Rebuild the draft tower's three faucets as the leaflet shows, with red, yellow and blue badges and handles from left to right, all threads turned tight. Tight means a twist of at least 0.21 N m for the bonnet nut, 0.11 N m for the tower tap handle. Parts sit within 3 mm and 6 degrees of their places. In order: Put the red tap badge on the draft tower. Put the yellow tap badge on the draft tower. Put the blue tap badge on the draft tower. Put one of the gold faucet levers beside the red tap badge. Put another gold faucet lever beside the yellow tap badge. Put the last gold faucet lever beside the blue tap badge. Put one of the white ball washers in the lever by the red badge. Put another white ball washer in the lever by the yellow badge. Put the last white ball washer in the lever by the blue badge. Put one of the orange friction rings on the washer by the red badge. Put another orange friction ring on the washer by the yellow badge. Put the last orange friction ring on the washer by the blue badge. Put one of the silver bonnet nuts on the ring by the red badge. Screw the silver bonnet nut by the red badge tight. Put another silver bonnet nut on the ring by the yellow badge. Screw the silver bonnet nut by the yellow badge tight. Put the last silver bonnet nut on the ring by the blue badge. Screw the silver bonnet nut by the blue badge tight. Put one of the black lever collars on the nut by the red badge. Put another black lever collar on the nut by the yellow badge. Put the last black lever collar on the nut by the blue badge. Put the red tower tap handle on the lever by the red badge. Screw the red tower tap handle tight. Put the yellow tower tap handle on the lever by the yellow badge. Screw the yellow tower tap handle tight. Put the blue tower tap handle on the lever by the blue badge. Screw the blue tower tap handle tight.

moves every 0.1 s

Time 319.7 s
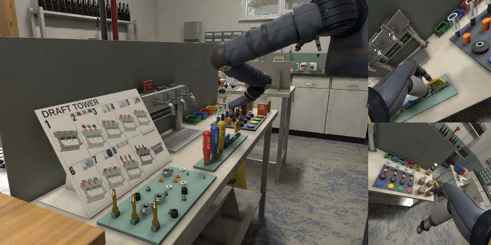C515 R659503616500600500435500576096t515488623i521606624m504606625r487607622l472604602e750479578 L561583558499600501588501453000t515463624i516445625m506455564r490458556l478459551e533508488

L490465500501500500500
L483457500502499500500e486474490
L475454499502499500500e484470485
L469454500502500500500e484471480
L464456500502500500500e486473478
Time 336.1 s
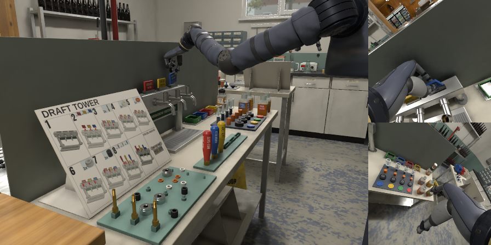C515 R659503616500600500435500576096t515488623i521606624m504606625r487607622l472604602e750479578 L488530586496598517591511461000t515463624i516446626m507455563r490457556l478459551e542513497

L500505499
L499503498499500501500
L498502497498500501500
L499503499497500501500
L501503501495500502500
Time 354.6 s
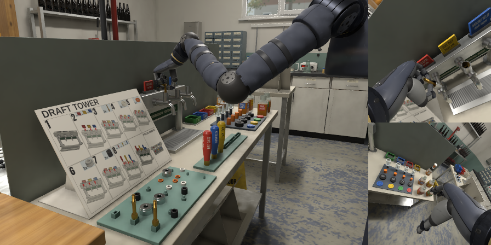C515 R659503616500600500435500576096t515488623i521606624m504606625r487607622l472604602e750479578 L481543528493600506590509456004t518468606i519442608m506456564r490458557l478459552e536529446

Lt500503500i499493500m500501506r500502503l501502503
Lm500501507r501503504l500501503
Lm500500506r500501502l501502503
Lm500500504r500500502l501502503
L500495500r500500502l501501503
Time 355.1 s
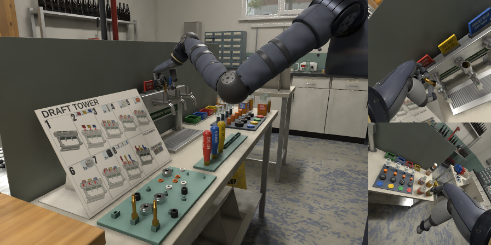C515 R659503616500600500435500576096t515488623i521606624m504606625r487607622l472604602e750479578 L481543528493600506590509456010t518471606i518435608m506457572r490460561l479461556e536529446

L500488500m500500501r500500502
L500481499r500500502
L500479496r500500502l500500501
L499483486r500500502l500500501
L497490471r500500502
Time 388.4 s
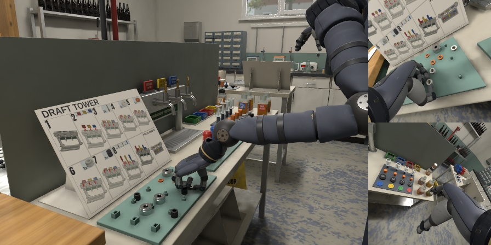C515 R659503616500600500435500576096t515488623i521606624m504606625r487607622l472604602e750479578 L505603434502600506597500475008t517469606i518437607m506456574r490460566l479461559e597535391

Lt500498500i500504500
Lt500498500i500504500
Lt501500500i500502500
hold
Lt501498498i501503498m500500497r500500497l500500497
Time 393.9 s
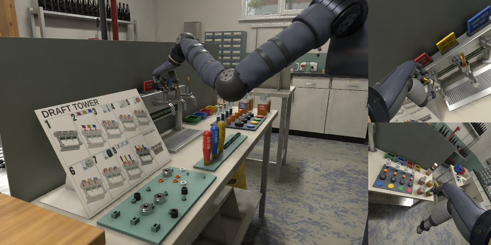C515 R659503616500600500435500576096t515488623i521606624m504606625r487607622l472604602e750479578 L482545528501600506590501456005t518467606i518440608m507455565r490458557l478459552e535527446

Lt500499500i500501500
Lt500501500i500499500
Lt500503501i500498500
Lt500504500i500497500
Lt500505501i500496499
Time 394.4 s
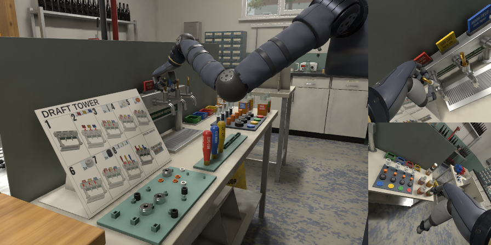C515 R659503616500600500435500576096t515488623i521606624m504606625r487607622l472604602e750479578 L481546528501600506590501456010t518471607i518437608m507455565r490458557l478459552e535527446

Lt499503499i499495499m500501504r500500503l500500502
Li499497500m500500506r500501504l500502505
Lt500500499m500500506
Lm500500505r500500502l500500503
Lr500500502l500500502
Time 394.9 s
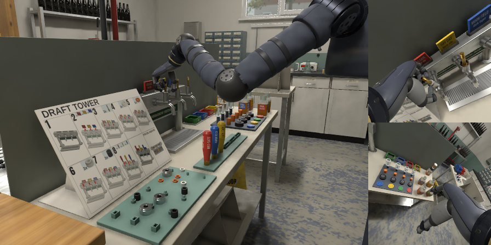C515 R659503616500600500435500576096t515488623i521606624m504606625r487607622l472604602e750479578 L481546528501600506590502456014t517473606i517433608m507456573r490459562l478460557e535527446

Lr500500502
Lr500500502
L500499500r500500502l501500501
L500492500m500500501r500500502
L500484500
L500479500r500501501l500501501
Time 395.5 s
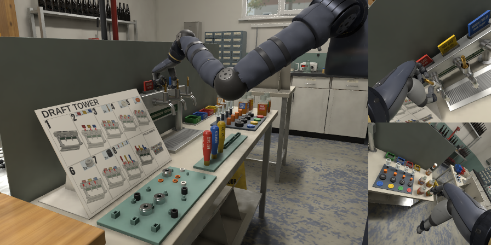C515 R659503616500600500435500576096t515488623i521606624m504606625r487607622l472604602e750479578 L481541528501600506590502456014t517473606i517433608m507456574r490459565l479460559e534526447

L501477499t500501501i500499500
L502478492
L503481483499499500500
L506490469499497499500
L509499456500496499500
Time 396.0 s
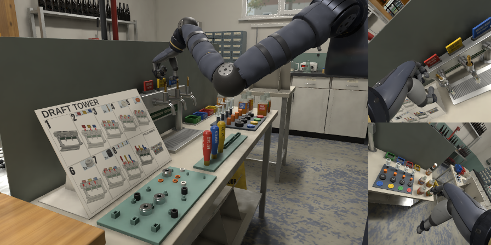C515 R659503616500600500435500576096t515488623i521606624m504606625r487607622l472604602e750479578 L483533519502600506591501458015t517474607i517432608m507456574r490460566l478461560e532523442

L511509449500495500500
L511517448500494500500
L510524450500493499500
L510528453500492499500
L510531454499491499500
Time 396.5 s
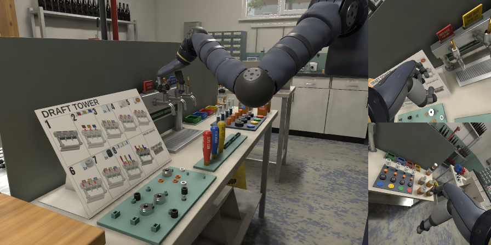C515 R659503616500600500435500576096t515488623i521606624m504606625r487607622l472604602e750479578 L489544492501600507595501470015t517474607i517432608m507456574r490460566l478461560e543525415

L509532455499491500500
L509534455499491500500
L510536456499491499500
L509537457500491499500
L509538459500491500500
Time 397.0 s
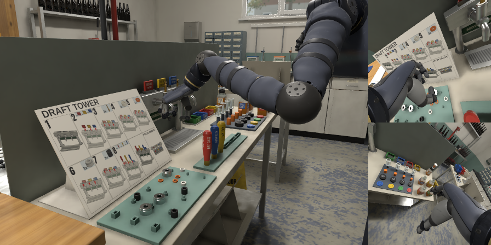C515 R659503616500600500435500576096t515488623i521606624m504606625r487607622l472604602e750479578 L493560471501600507599500485015t517474607i517432608m507456574r490460566l478461560e563531400

L509539459499491500500
L508539460499492500500
L508540461499492500500
L508540462500493500500
L507539466500494500500
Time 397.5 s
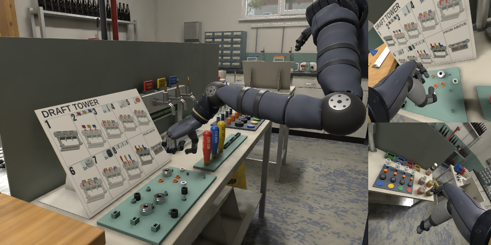C515 R659503616500600500435500576096t515488623i521606624m504606625r487607622l472604602e750479578 L498584448500600507600500500015t517474607i517432608m507456574r490460566l478461560e584536394

L506537471500496500500
L505530479499497500500
L503521487e508501499
L501511495
hold
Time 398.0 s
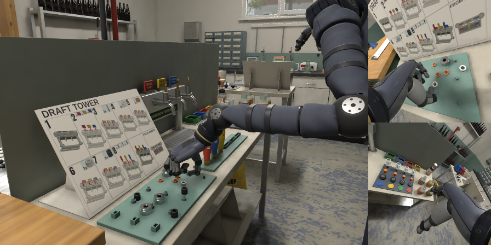C515 R659503616500600500435500576096t515488623i521606624m504606625r487607622l472604602e750479578 L500595440500600506600500504015t517474607i517432608m507456574r490460566l478461560e591537393

hold
hold
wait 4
L500506501
L500512501501500500500
L500515501
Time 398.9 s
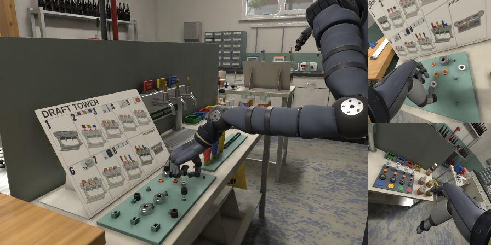C515 R659503616500600500435500576096t515488623i521606624m504606625r487607622l472604602e750479578 L500597440500600506600500504015t517474607i517432608m507456574r490460566l478461560e591538394

L500514500
L501512500
L500508500
hold
L500501500
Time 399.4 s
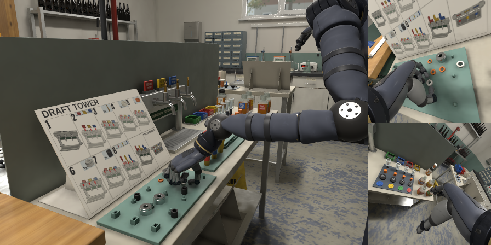C515 R659503616500600500435500576096t515488623i521606624m504606625r487607622l472604602e750479578 L500603440500600507600500504015t517474607i517432608m507456574r490460566l478461560e592540396

Lt500495500i500504500
Li500505500
Li500505500
Li500505500
Li500505500
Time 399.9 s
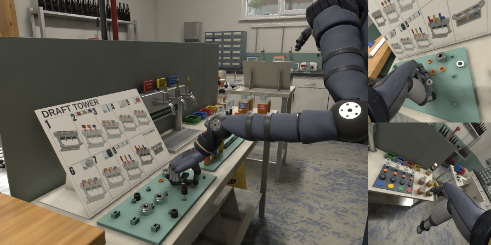C515 R659503616500600500435500576096t515488623i521606624m504606625r487607622l472604602e750479578 L500603440500600506600500504007t517469607i518438608m507456574r490460566l478461560e592540396

Lt500498500i500505500
Lt500500499i500501499
Lt501499498i501502498m500500499r500500499l501500499
Lt501497498i501503498m500500497r500500497l501500497
hold
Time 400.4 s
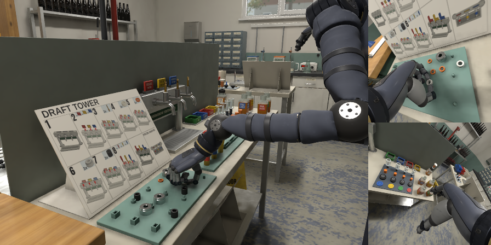C515 R659503616500600500435500576096t515488623i521606624m504606625r487607622l472604602e750479578 L500603440500600506600500504005t518468606i519440607m507456572r490460564l479461558e592540396

Lt500497499i500504499m500500497r500500497l501500497
Lm500500497r500500497l501499497
Lm500500497
L500499500m500500497r500499497l500499498
L500496500
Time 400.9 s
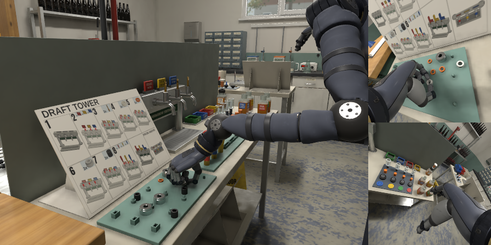C515 R659503616500600500435500576096t515488623i521606624m504606625r487607622l472604602e750479578 L500603440500600506600500504005t518468606i518440608m507456568r490460560l479460554e592540396

L500492500i501505498m500500497r500499498l500499498
L500490500
L500488501
L499485506m500499499r500499499
L499479513500501500500
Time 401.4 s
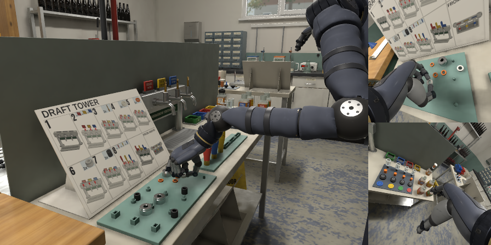C515 R659503616500600500435500576096t515488623i521606624m504606625r487607622l472604602e750479578 L500597441500600506600500504005t518468606i518440608m507456565r490459558l479459552e591539395

L498472523500502500500
L498467532500503500500e481498503
L498464537500504500500
L497463539500506500500
L497463540500506500500
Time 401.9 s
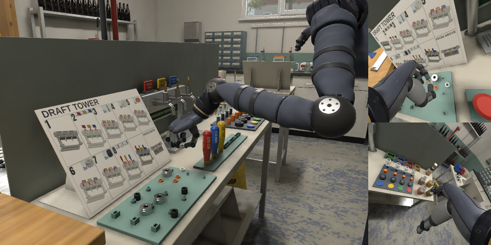C515 R659503616500600500435500576096t515488623i521606624m504606625r487607622l472604602e750479578 L499580458500600506600500498005t518468606i518440608m507455565r490458558l479459552e581538397

L497464542500506500500
L497465542500507499500
L497466542500507499500
L498467543500507500500
L498467544500508500500
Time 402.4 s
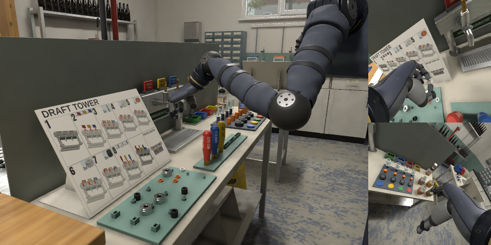C515 R659503616500600500435500576096t515488623i521606624m504606625r487607622l472604602e750479578 L497560483501600506599500484005t518468606i518440608m507455565r490458558l479459552e562537408

L497468544501508500500
L497469544501507500500
L497470545500507500500
L497470546500508500500
L497472547501508499500
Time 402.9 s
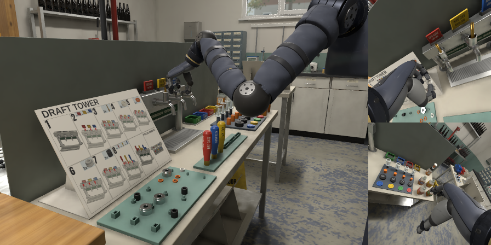C515 R659503616500600500435500576096t515488623i521606624m504606625r487607622l472604602e750479578 L496545504501600505596500472005t518468606i518440608m507455565r490458558l479459552e544534427

L497473548501507500500
L497475549500506500500
L497477550500506500500
L497481551501506500500
L498486551501505500500
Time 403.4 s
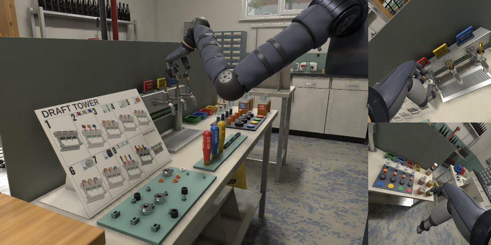C515 R659503616500600500435500576096t515488623i521606624m504606625r487607622l472604602e750479578 L494531534503600505591499460005t518468606i518440608m507455565r490458558l479459552e535528454

L498493549501504501500
L497499544501504501500t499499499i501505497
L498504533
L499507521
L499506509
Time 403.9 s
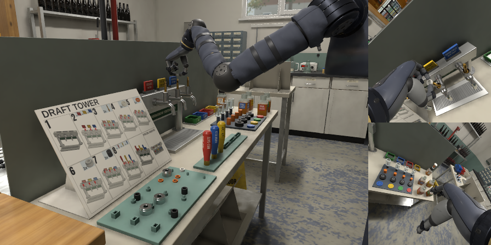C515 R659503616500600500435500576096t515488623i521606624m504606625r487607622l472604602e750479578 L493532552503600505590500456005t518468606i518440608m507455565r490458558l479459552e535524471

Lt499499500
L500500499t499500500i500503499m500501501r500500501l500500501
Lm500501502r500500502
L500500500m500501502l500500502
Lt500499499m500500502
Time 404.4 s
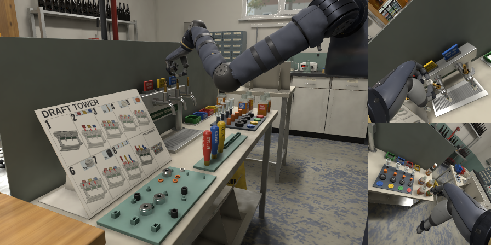C515 R659503616500600500435500576096t515488623i521606624m504606625r487607622l472604602e750479578 L493532552503600506590500456005t517469607i518440608m507456566r490458559l479459554e536524472

L500502500
L500505500499500501500
L500508500
L500507500
L500507500
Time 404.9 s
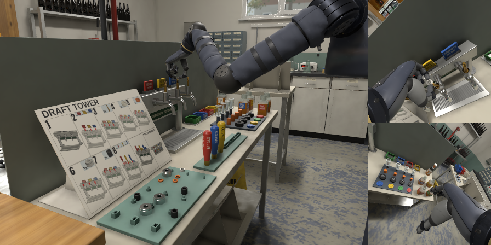C515 R659503616500600500435500576096t515488623i521606624m504606625r487607622l472604602e750479578 L493535552502600505590501456005t517468607i518440608m507456568r490458560l478459554e536525471

L500508500
L500511499
L500514499
L500516500
L500516500
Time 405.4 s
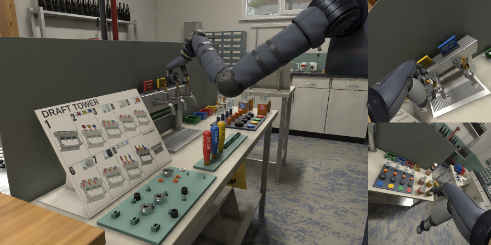C515 R659503616500600500435500576096t515488623i521606624m504606625r487607622l472604602e750479578 L493541552502600505590501456005t517468607i518440608m507456568r490458560l478459554e538528469

L500513500
L500509500
L500506500i500502499
Lt500500499i500501500
Lt500502500i500498500
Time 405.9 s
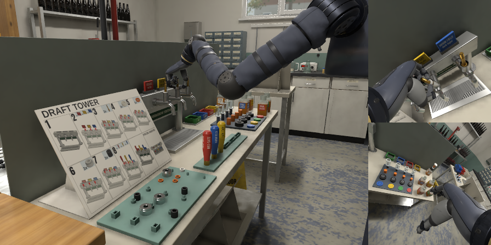C515 R659503616500600500435500576096t515488623i521606624m504606625r487607622l472604602e750479578 L493546552502600505590501456006t517469606i518440608m507456568r490458560l478459554e539530468

Lt500503500i500497500
Lt500504501i500496500
Lt500504500i499494500m500500502r500501502l500501501
Lt500502500m500501504r500502503l500500502
Lm500501505r500502503l500500503
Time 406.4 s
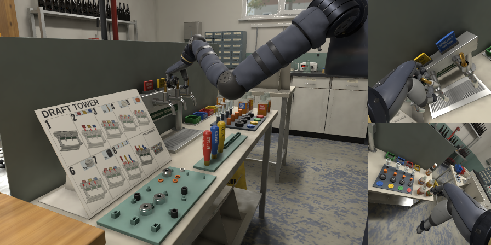C515 R659503616500600500435500576096t515488623i521606624m504606625r487607622l472604602e750479578 L493546552502600505590501456014t517474607i517433608m507457571r490460562l478460556e539530468

Lr500501503l500500502
Lm500500502l500500502
Lr500500502
Lm500500501r500499502l501501502
hold
L500496500
L500488500
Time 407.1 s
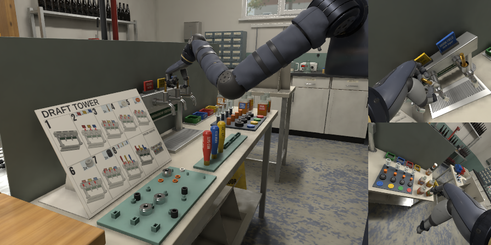C515 R659503616500600500435500576096t515488623i521606624m504606625r487607622l472604602e750479578 L493545552502600505590501456014t517474607i517432608m507457574r490460566l479461560e539530469

L500481500e493491502
L501479499
L501478497
L500478492
L500480481500502500500
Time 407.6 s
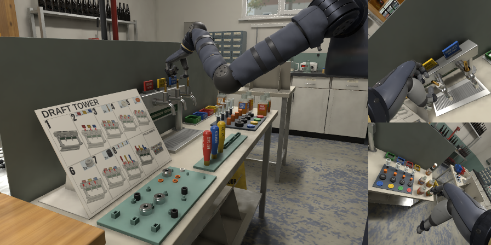C515 R659503616500600500435500576096t515488623i521606624m504606625r487607622l472604602e750479578 L493533550501600505590501456014t517474607i517432608m507457574r490460566l479461560e535525469

L502484467500505500500
L503491454500507500500
L503498447500509500500
L503506445500511499500
L503512446500512499500
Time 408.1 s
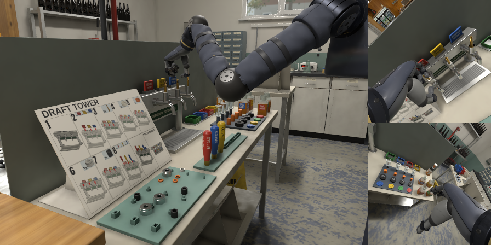C515 R659503616500600500435500576096t515488623i521606624m504606625r487607622l472604602e750479578 L495532524502600505582501442014t517474607i517432608m507457574r490460566l479461560e534527447

L503516447499513499500
L503520449499514499500
L503523451500515499500
L503526452500515500500
L503529453500515500500
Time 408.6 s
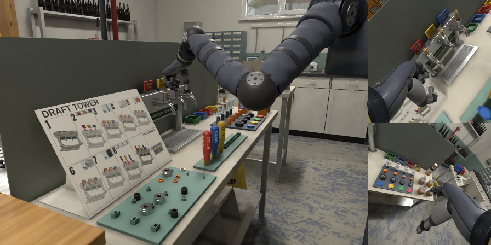C515 R659503616500600500435500576096t515488623i521606624m504606625r487607622l472604602e750479578 L496543498503600504563501423014t517474607i517432608m507457574r490460566l479461560e544527415

L503533455499515499500
L502536458499514499500e530508475
L502538461500514500500e529510482
L502542463500514500500
L502544466499514500500
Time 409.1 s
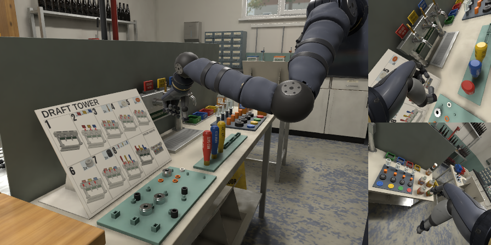C515 R659503616500600500435500576096t515488623i521606624m504606625r487607622l472604602e750479578 L498564476505600503541501409014t517474607i517432608m507457574r490460566l479461560e560531402

L502546470499513500500
L501549475499512500500
L501549480499510499500
L501547487500508500500
L501539492500506500500
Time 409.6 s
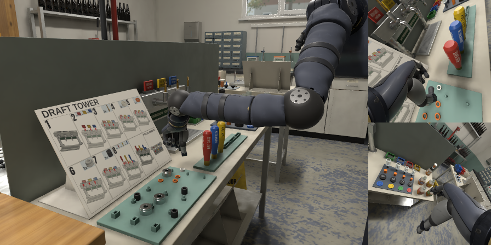C515 R659503616500600500435500576096t515488623i521606624m504606625r487607622l472604602e750479578 L498587466506600502524500403014t517474607i517432608m507457574r490460566l479461560e566534401

L501529496
L500517498
L500507500500501501500
L500501500
hold
hold
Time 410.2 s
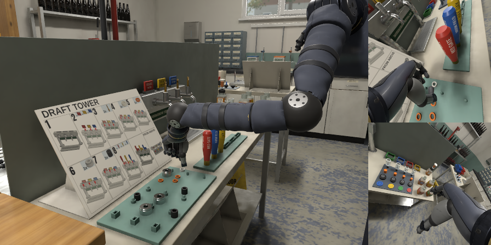C515 R659503616500600500435500576096t515488623i521606624m504606625r487607622l472604602e750479578 L498595465506600502521500402014t517474607i517432608m507457574r490460566l479461560e566537404

hold
L500506501500503500500
L500512501500506500500
L500515501499506499500
L500514501499505499500
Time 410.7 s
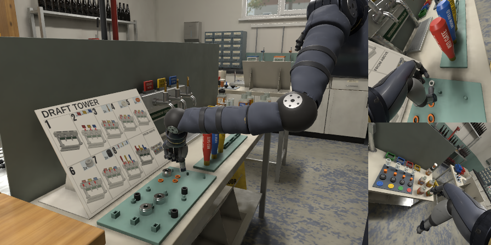C515 R659503616500600500435500576096t515488623i521606624m504606625r487607622l472604602e750479578 L498600465507600500514499401014t517474607i517432608m507457574r490460566l479461560e565537406

L500511501500503500500
L501508500
L500504500
hold
hold
Lt500496500i500504500
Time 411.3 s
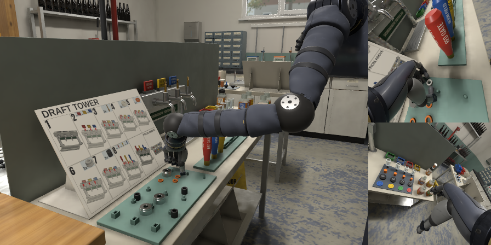C515 R659503616500600500435500576096t515488623i521606624m504606625r487607622l472604602e750479578 L498603465506600500512500401014t517474607i517432608m507457574r490460566l479461560e564538408

Lt500495500i501505500
Li501505500
Li501505500
Lt500499500i500505500
Lt500501500i500501500
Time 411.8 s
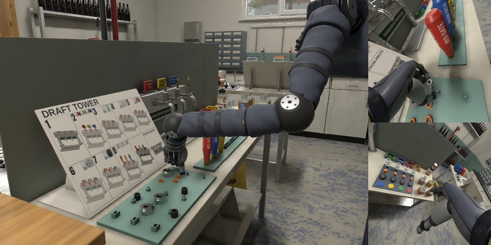C515 R659503616500600500435500576096t515488623i521606624m504606625r487607622l472604602e750479578 L498603465506600500512500401006t517469607i518439608m507457574r490460566l479461560e564538408

Lt500500499i500501499m500500499r500500499l500500499
Lt500498498i500503498m500500497r500500497l500500497
hold
Lt501496499i501504499m500500497r500500497l500500497
Lm500500497r500500497
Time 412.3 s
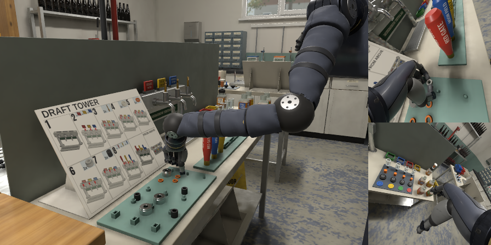C515 R659503616500600500435500576096t515488623i521606624m504606625r487607622l472604602e750479578 L498603465506600500512500401005t518468606i518440608m507457571r491460563l479461556e564538408

Li501504499m500500497l501499498
Lt500497499m500500497r500500497l501499498
L500499500m500500497l500499498
L500496500
L500492500m500499498r499499499l500499498
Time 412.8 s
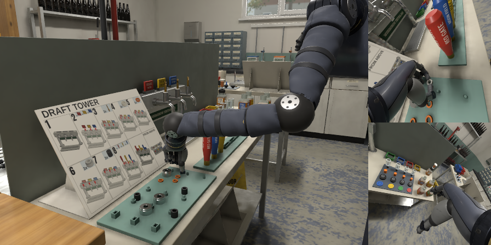C515 R659503616500600500435500576096t515488623i521606624m504606625r487607622l472604602e750479578 L498602465506600500512500401004t518468606i519440608m507457566r491460559l479459553e564538407

L500489500
L500487501
L501482502i500505498r500499499
L501474506500498500500
L500464513500495500500
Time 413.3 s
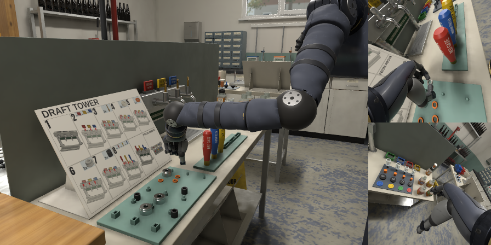C515 R659503616500600500435500576096t515488623i521606624m504606625r487607622l472604602e750479578 L498593466506600500513500401005t518468606i518440608m507456565r490458558l479458552e564536404

L501458521500493500500
L502456529500491500500
L502456534500490500500
L502458538500489500500
L502461540501488499500
